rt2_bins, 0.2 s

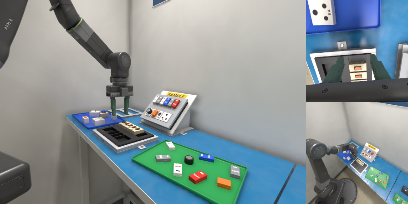R 515 -174 75, 0 -1 -100, 90 -43 0, 52. Camera -59 -587 248, 90 40 -17, 41 -91 4

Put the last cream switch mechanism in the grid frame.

0 149 168 128 128 128 128 134
